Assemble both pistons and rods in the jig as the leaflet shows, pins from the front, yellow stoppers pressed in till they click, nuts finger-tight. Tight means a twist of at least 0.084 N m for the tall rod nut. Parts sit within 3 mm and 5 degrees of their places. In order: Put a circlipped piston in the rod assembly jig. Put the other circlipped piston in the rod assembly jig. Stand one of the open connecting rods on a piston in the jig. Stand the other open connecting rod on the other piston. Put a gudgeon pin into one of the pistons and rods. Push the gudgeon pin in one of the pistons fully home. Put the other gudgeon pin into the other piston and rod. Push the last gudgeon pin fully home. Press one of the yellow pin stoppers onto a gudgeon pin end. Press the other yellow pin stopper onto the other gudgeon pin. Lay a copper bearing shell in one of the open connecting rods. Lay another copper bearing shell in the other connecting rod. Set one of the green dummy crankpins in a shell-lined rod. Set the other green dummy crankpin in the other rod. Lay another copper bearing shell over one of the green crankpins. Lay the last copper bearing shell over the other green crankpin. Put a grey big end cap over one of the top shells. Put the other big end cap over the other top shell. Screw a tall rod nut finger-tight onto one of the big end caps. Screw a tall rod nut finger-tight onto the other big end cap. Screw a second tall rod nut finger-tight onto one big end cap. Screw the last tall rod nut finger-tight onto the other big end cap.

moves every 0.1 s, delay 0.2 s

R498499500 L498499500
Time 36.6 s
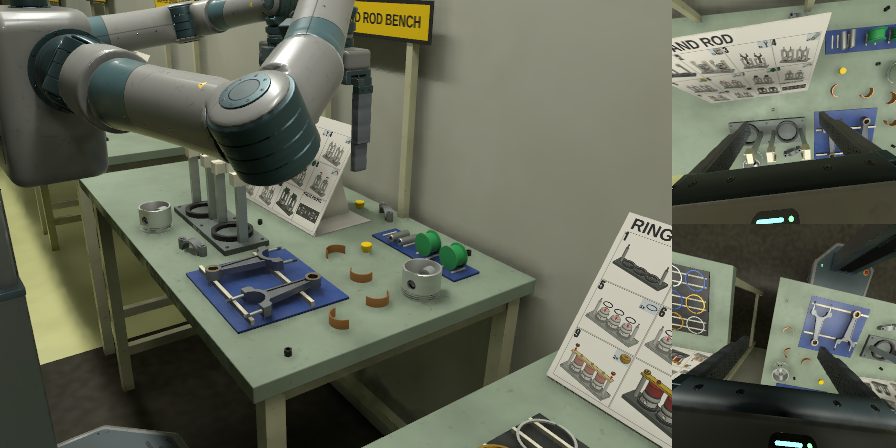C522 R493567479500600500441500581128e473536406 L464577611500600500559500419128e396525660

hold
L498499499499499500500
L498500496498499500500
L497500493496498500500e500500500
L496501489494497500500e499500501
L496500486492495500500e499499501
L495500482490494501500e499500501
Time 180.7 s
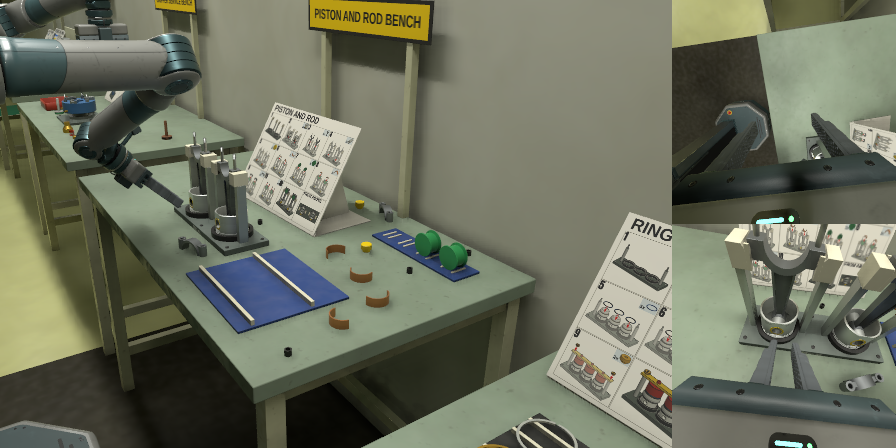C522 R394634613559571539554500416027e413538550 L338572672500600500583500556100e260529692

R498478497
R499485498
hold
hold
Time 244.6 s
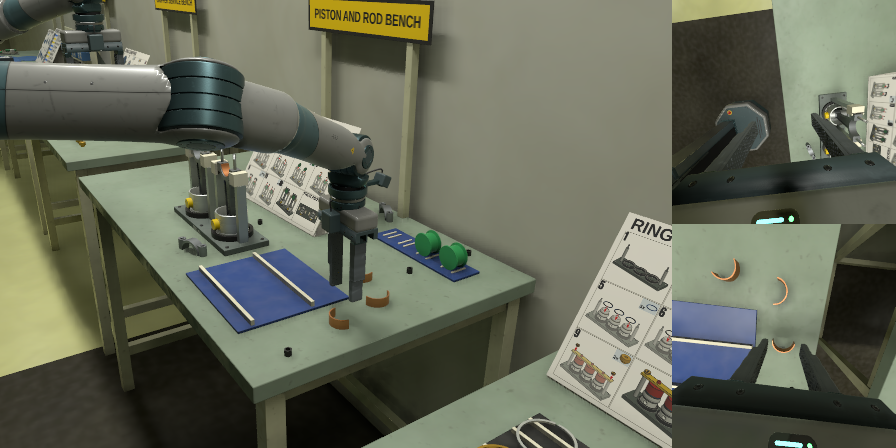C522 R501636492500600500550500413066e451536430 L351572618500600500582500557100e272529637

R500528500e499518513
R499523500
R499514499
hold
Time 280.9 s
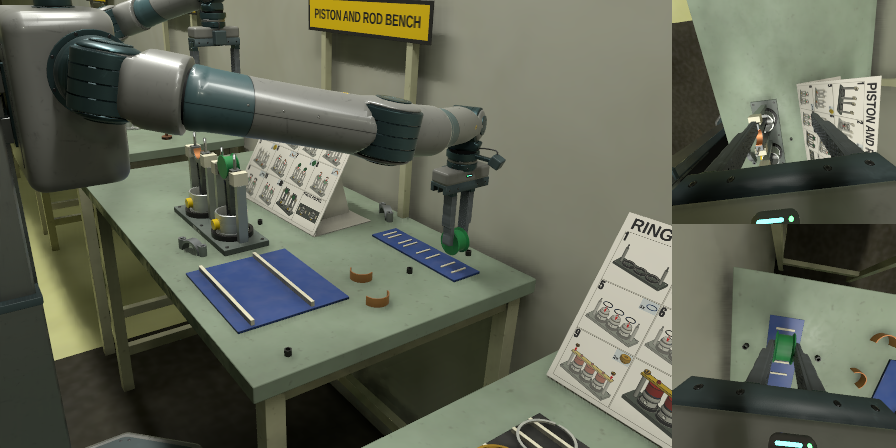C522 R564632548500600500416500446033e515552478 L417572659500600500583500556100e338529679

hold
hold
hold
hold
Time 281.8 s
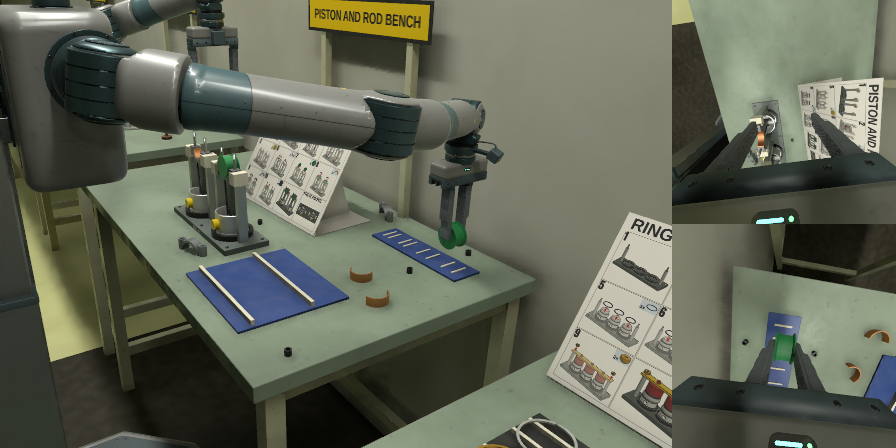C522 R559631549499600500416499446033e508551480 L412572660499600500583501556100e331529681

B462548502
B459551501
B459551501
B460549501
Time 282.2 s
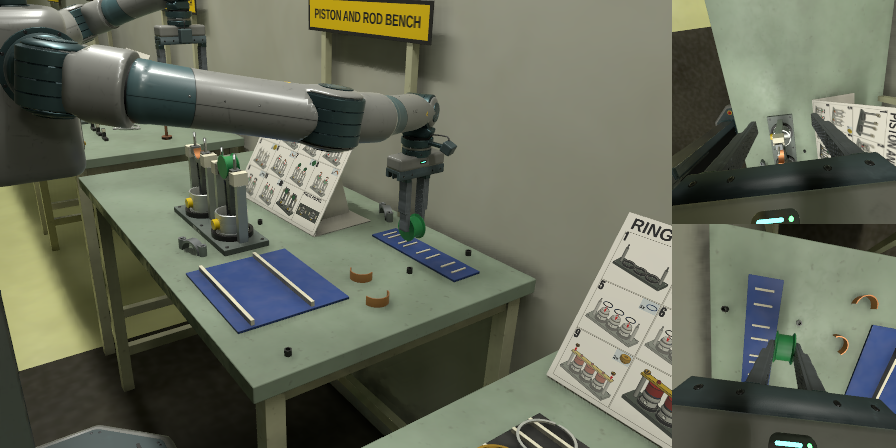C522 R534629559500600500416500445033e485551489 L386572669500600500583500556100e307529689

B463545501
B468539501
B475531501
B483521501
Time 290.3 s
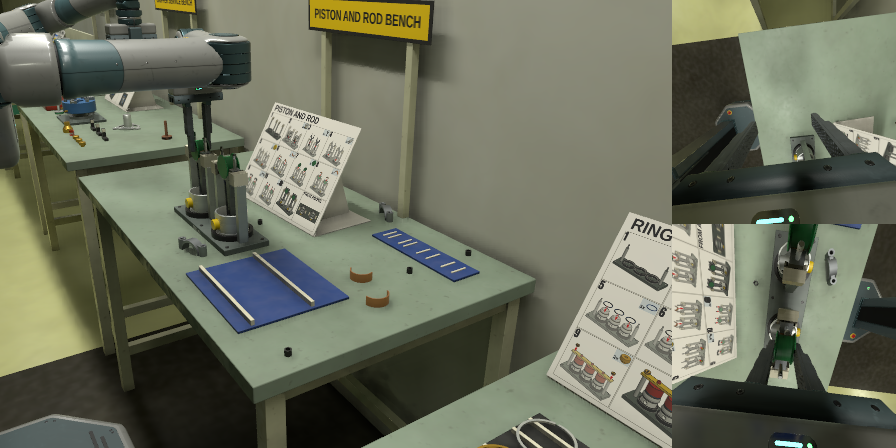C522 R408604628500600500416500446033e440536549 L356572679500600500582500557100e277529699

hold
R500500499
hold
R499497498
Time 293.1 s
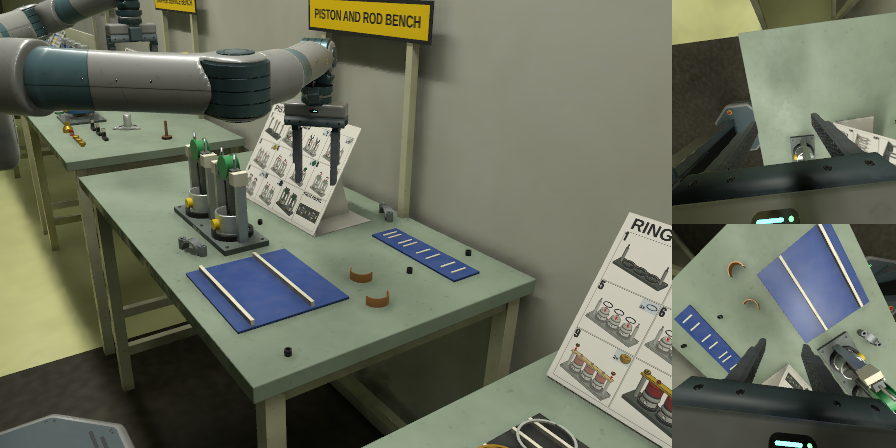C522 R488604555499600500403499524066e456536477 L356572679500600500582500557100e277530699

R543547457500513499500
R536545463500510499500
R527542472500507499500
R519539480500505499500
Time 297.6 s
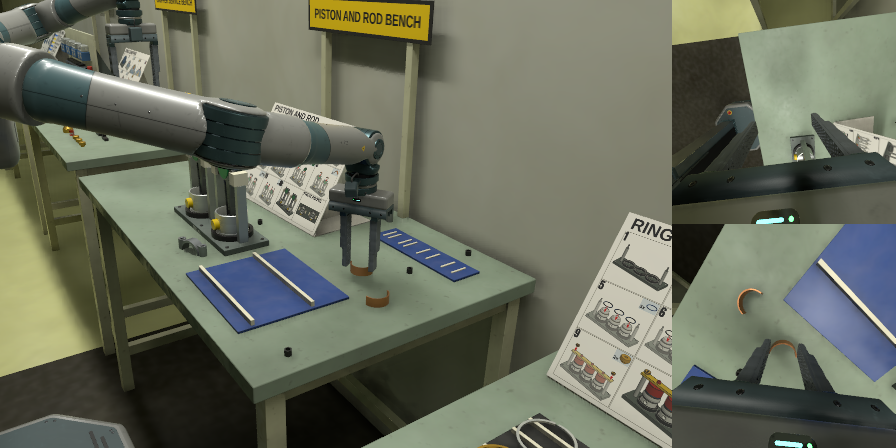C522 R510642534500600500410500544049e453554473 L356572679500600500582500557100e277529699

R499481500
hold
hold
hold
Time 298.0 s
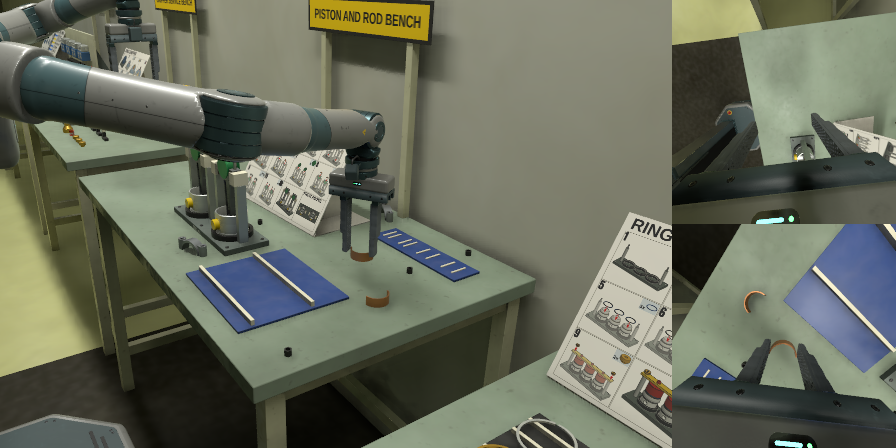C522 R510634534500600500410500544049e454551471 L356572679500600500582500557100e277529699

hold
B499500500
B492500500
B478501500
B462501500
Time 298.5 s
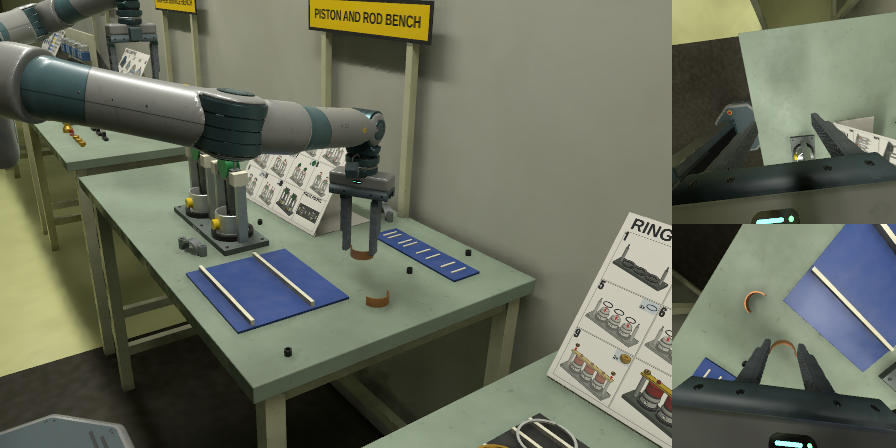C522 R510634534500600500410500544049e454550471 L356572679500600500582500557100e276529698

B449502500
B442502500
R498498499501500499500 B441502500
R501501501 B447502500
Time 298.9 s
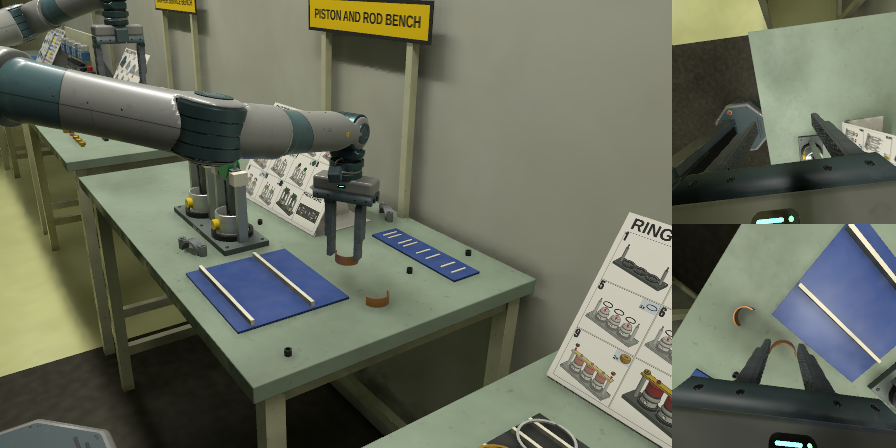C522 R495633525500600500410500544049e436550460 L341572671500600500582500557100e259529688

B458502500
B472501499
B487500499
hold
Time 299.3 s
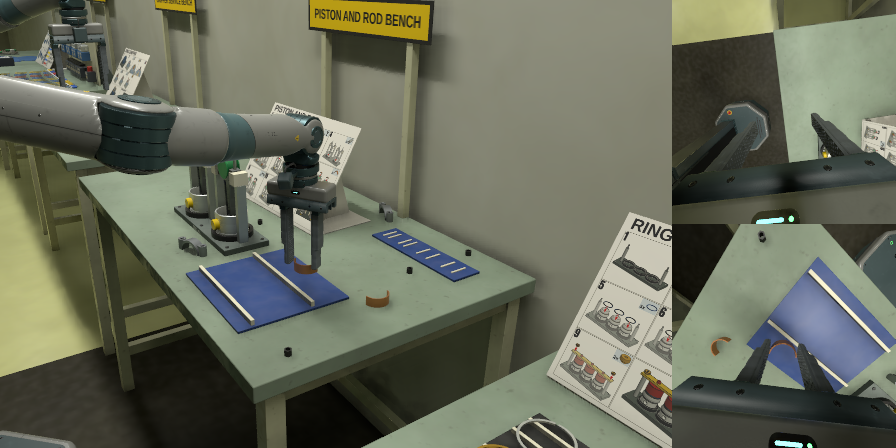C522 R477633514501600500410500544049e421551452 L323572660500600500582500557100e244530679

hold
hold
hold
hold
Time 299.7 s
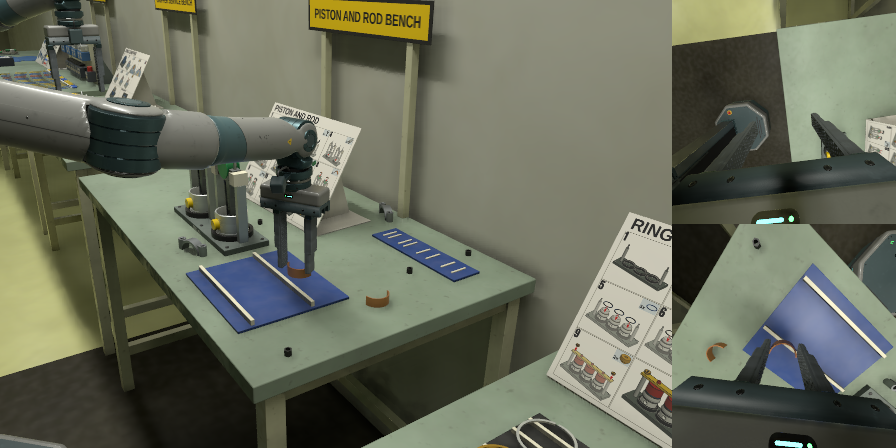C522 R477634514500600500410500544049e420551451 L324572660500600500583501557100e244530679

hold
hold
hold
hold
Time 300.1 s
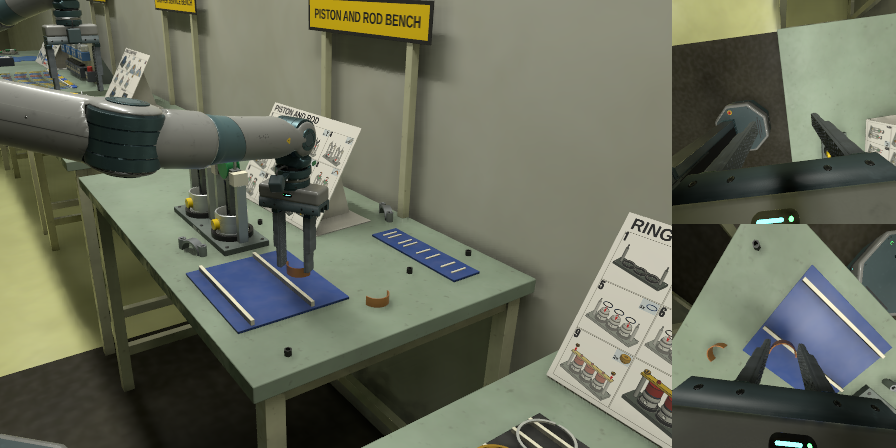C522 R476633513500600500410500544049e420550450 L322572659500600500582500557100e243529679

hold
R498498499
hold
hold
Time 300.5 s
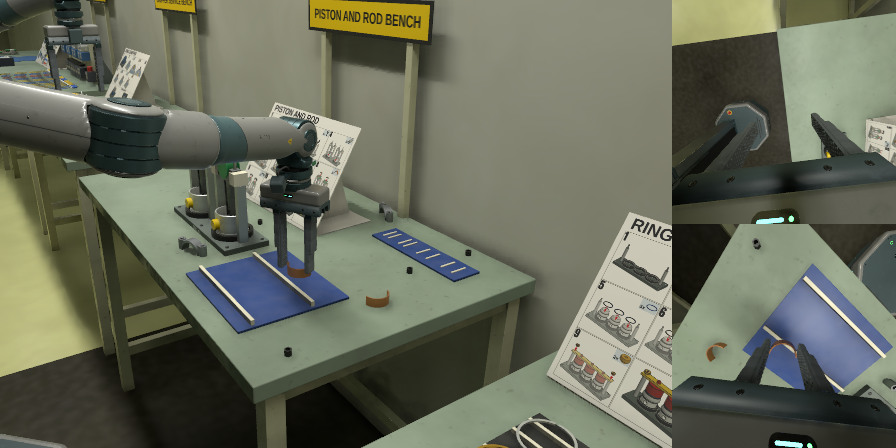C522 R476634514500600500410500544049e420550450 L323572659500600500583500557100e243530679

R494496505501496498500
R488493512502491495500
R481488519504485492500
R476485525506480489500
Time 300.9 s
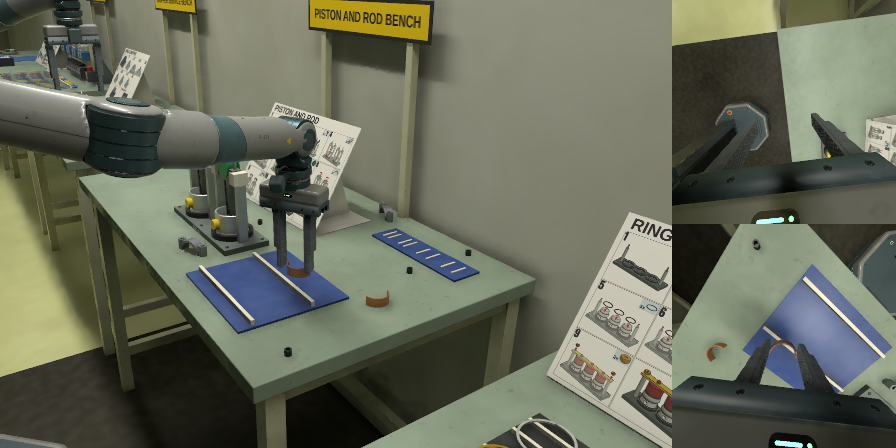C522 R476633514500600500410500543049e420550450 L323572659500600500582500557100e243529679

R473482529506474485500
R471481532506469481500
R470480534505465478500
R470480534504463476500
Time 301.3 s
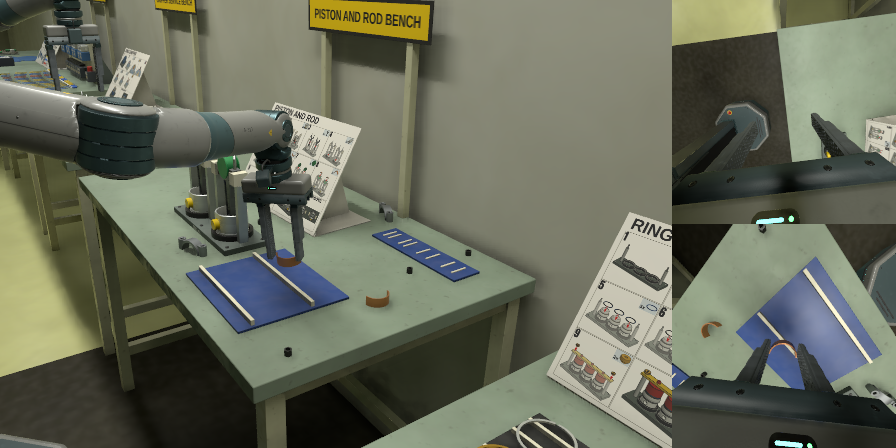C522 R470630520510599506404509526049e419549444 L323572659500600500583500557100e243529679

R471480533502462474500e495496484
R473480532500463473500
R474479531498464471500
R474480530496465470500
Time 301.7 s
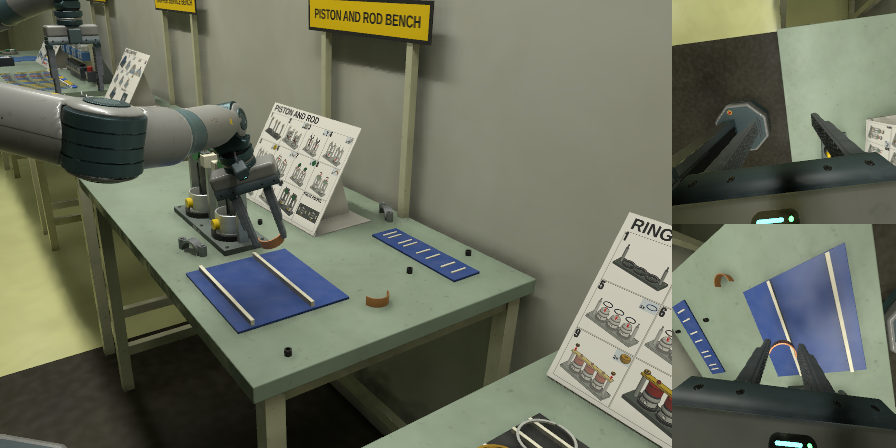C522 R460624532533593519408535486049e417548437 L323572659500600500582500557100e243529679

R475480529494466469500
R475480529492468468500
R476479528491470466500
R475479528490471465500
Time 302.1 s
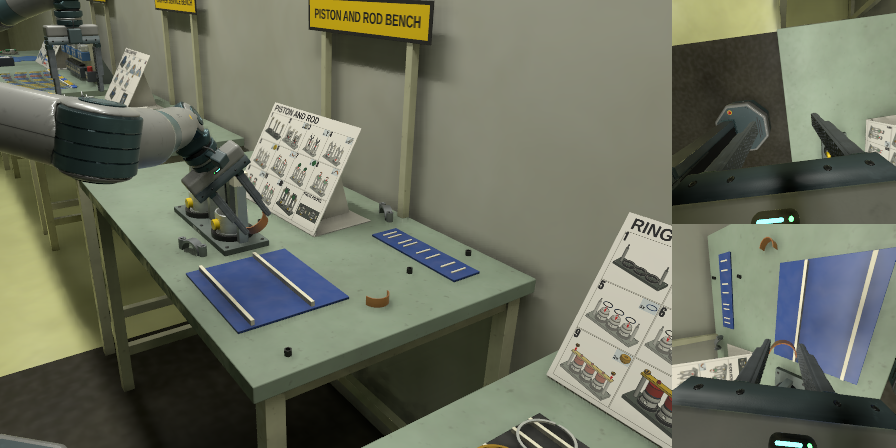C522 R453618541551580531434560454049e416548436 L323572659500600500582500557100e243529679

R475479528488473464500e506507521
R474479528487475463500
R474478528485478463500
R473477528484480462500
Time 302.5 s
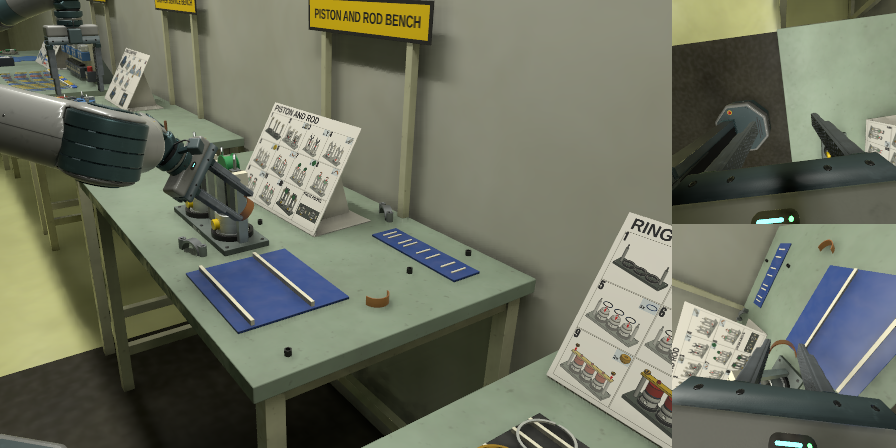C522 R446612549566563542477570432049e418551441 L323572659500600500582500557100e243529679

R472476528483482461500
R471476529482484460500
R469475530481487460500e508509558
R467475531481489460500e506507566
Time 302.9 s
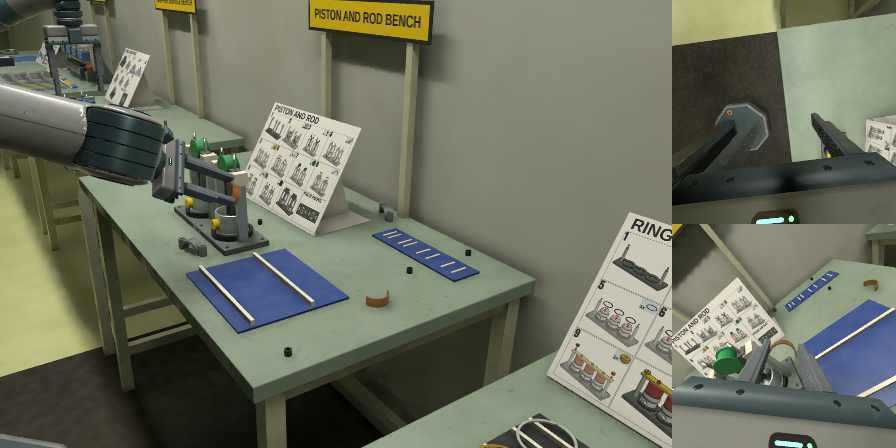C522 R438605558577541549520558421049e420554453 L323572659500600500582500557100e244530679

R466474533481492461500
R466473536482494463500e499510570
R471475539484496468500e494519560
R478478541487498474500e491525548
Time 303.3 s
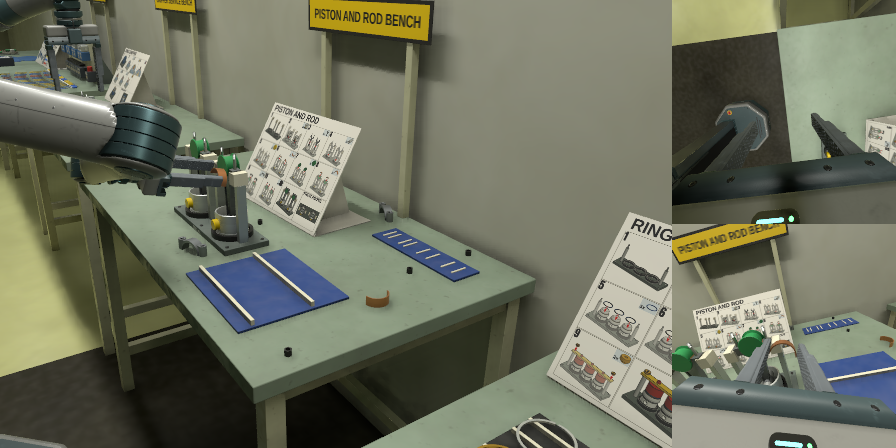C522 R428598568583517553548526416049e421556473 L323572659500600500582500557100e244530679

R493485539492499483500e492520534
R506492533e495510523
R514496525
R516500517
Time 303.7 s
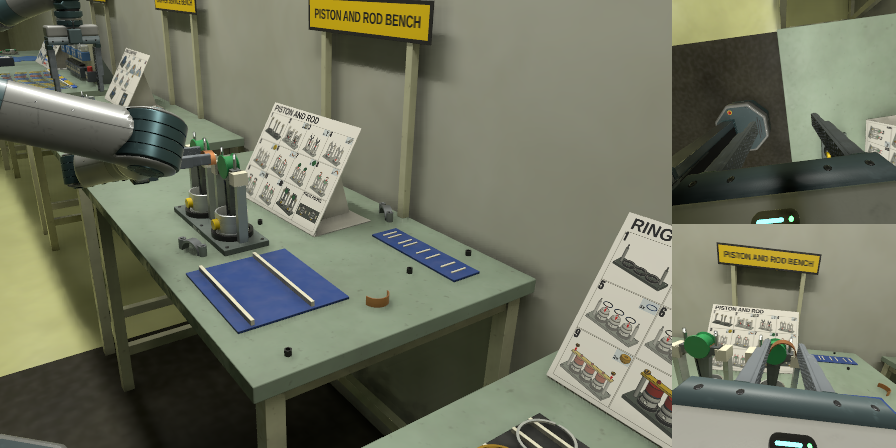C522 R422592580584501554554502416049e419562486 L322572659500600500582500557100e243529679

R512500509
hold
hold
hold
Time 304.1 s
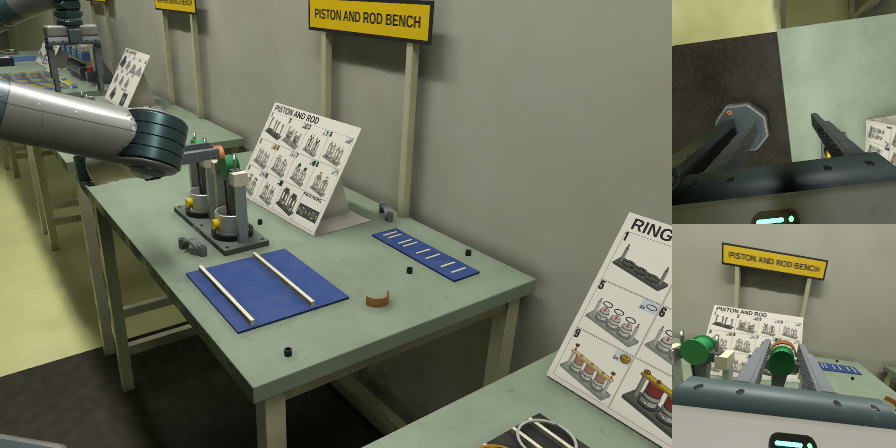C522 R426592586584500554554500416049e418562487 L322572659500600500582500557100e244530679

hold
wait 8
R503499501
R507500503
R511501505
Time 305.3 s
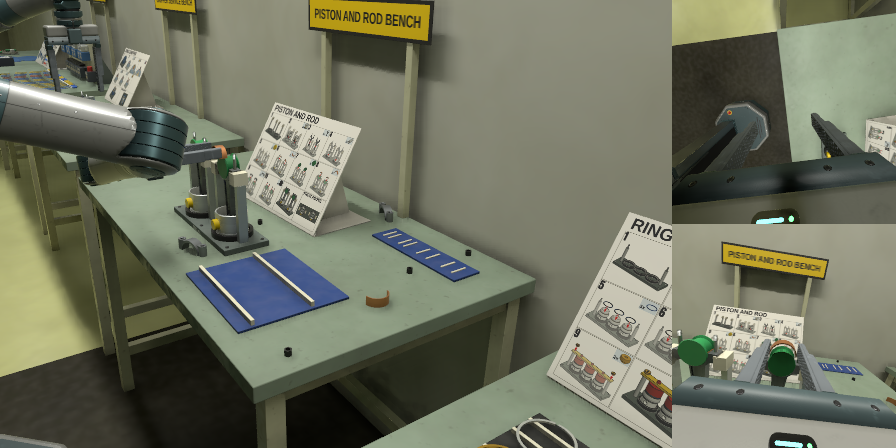C522 R427592586584500554554500416049e419562487 L322572659500600500582500557100e243530679

R513502506
R512505506
R509508504
R505510502
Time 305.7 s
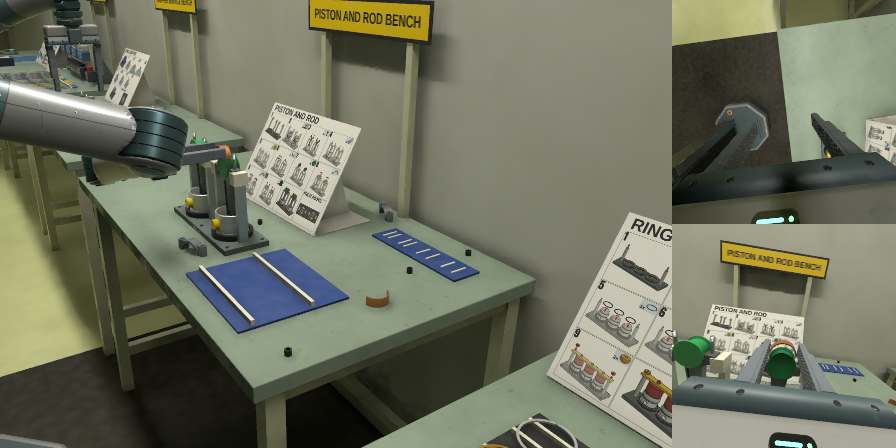C522 R430593588584500554554500416049e419561487 L322572659500600500582500557100e243530679

R502509500
R501506499
hold
hold
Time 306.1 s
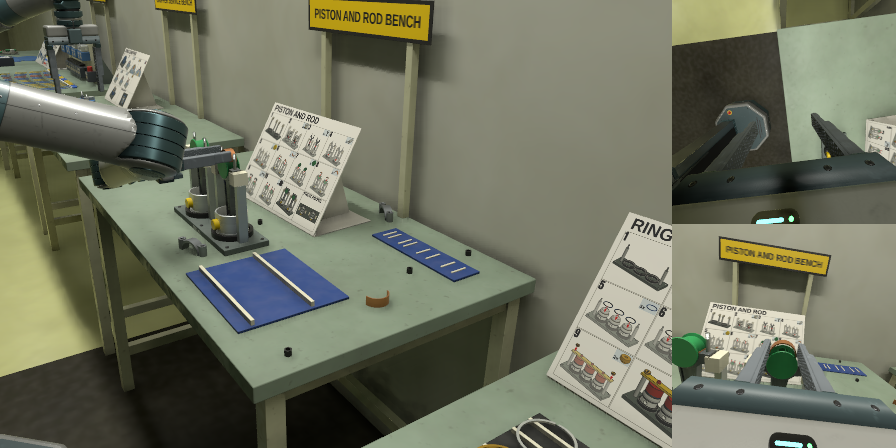C522 R432595589584500554554500416049e418563488 L322572659500600500583500557100e243530679

hold
hold
hold
R499499499500501500514
R499499499500501500510
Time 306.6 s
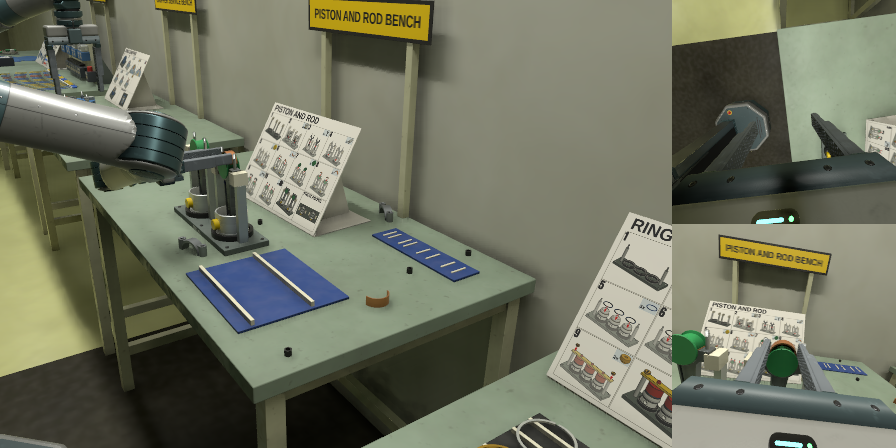C522 R432596589584500554554500416049e418563487 L322572659500600500582500557100e243530679

hold
hold
R500499498
hold
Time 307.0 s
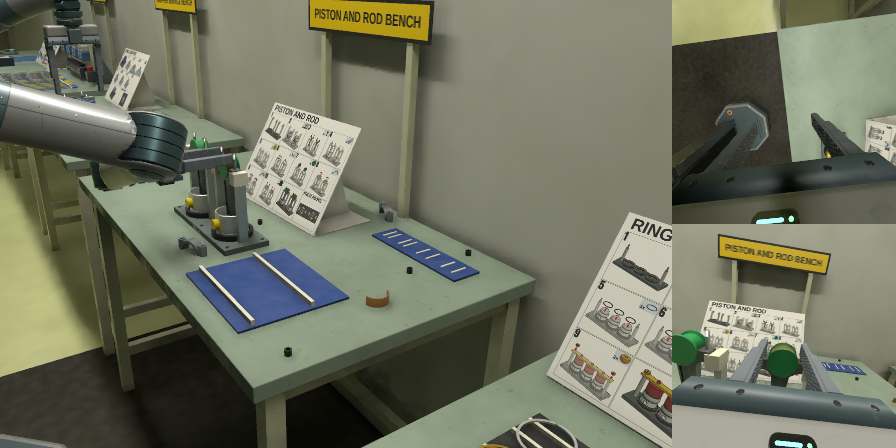C522 R432596590585500553553500415059e418563488 L322572659500600500582500557100e243530679

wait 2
R496498496
R489497491
R484497481501500501500e501500493
R484499467501502505500
R493503455503506512500
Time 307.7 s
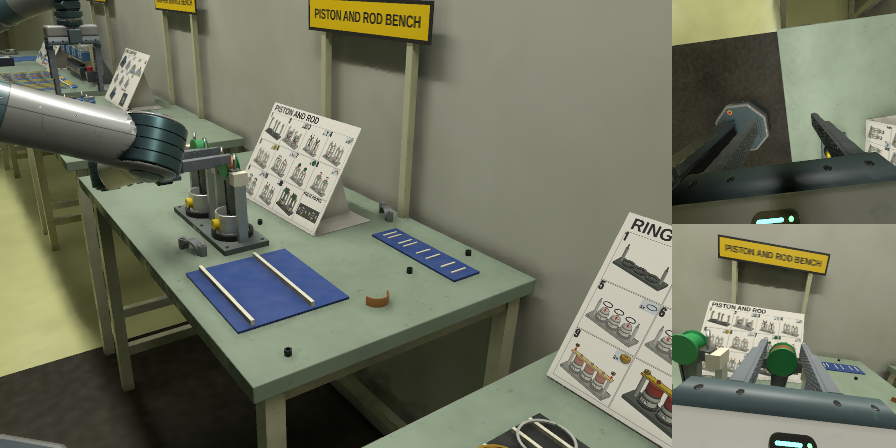C522 R430596588585501553553500415059e418564487 L322572659500600500582500557100e243530679

R507510447505511522500
R520516445507516530500
R528519446508520535500e501498458
R529520450509523536500e501495464
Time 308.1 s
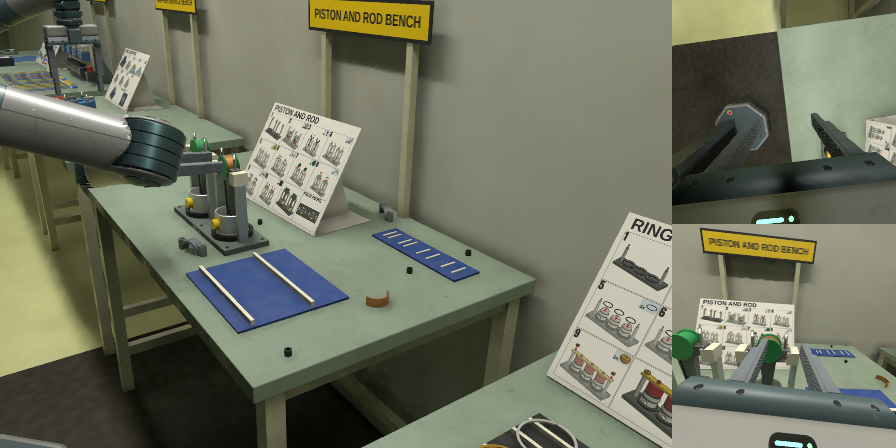C522 R429598576587511548547510412059e419564480 L322572659500600500583500557100e243530679

R528519453508525534500e500496470
R526518457507525531500e499498476
R524517459506524527500e499498479
R522515463505522523500
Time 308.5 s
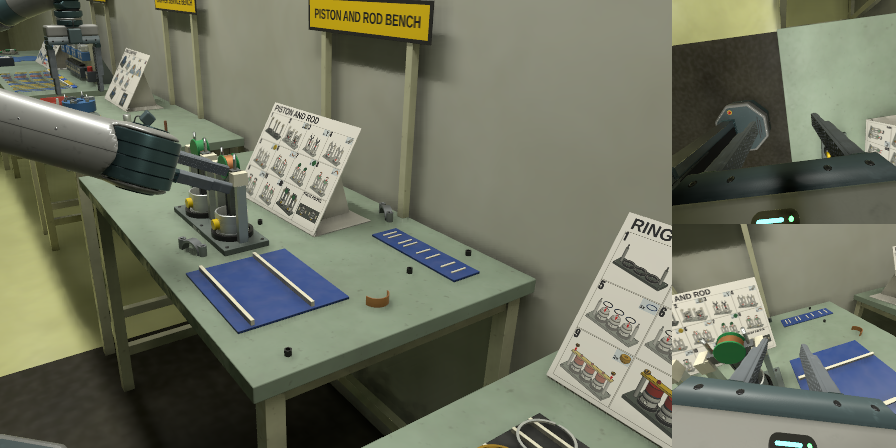C522 R439604561587541529518529406059e419563468 L322572659500600500582500557100e243530679

R521513465504520519500
R518510470503516515500
R515508474503512511500
R511505481502508507500
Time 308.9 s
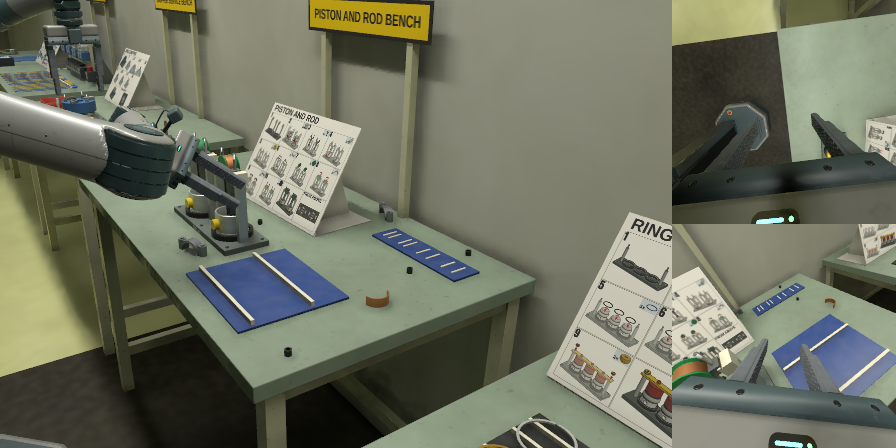C522 R447609549578562511485535407059e419563461 L322572659500600500582500557100e243530679

hold
R503501494
hold
hold
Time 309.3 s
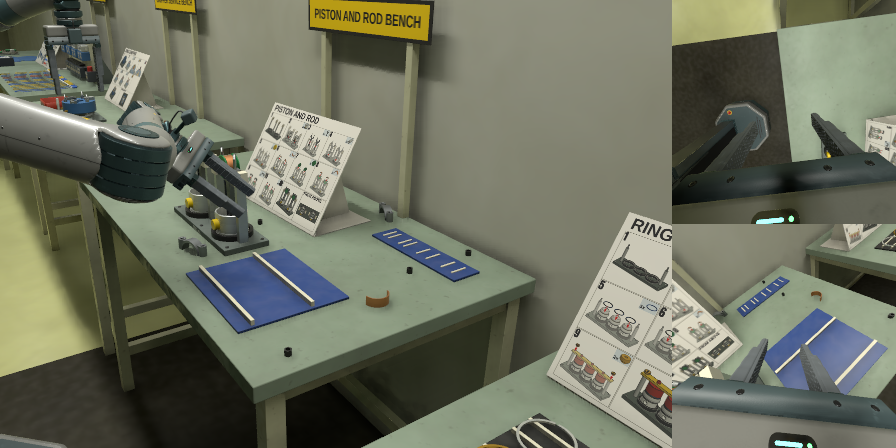C522 R449611544575566507477535409059e419562457 L322572659500600500582500557100e243530679

hold
hold
B506496500
B517489500
B529481500
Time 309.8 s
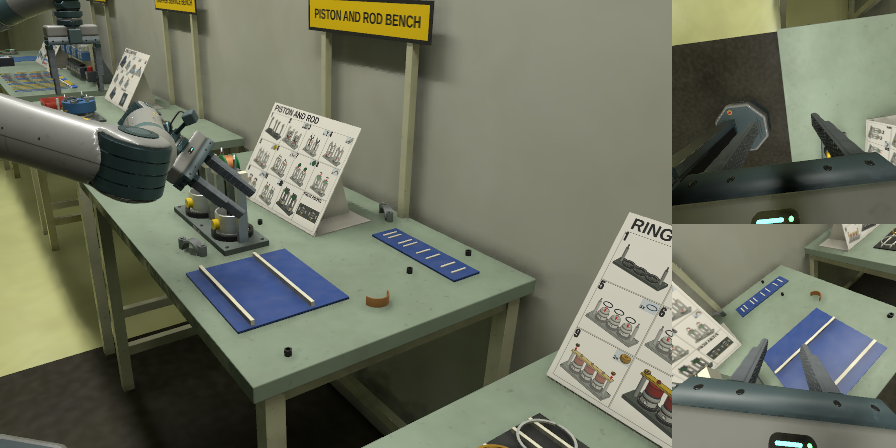C522 R450611544575566506477535409059e419562457 L322572659500600500582500557100e243530679

B538474500
B545470499
B549467499
B549467500
